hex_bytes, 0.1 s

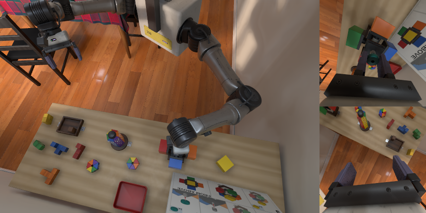R -399 516 461, 18 85 -49, -92 -4 -40, 94. L 45 682 155, 0 100 0, 5 0 -100, 28. Base. Camera 864, -4 90 43, 100 5 0

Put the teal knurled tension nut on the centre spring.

8008008008008008000007FF7FE80E800800800CED800800800
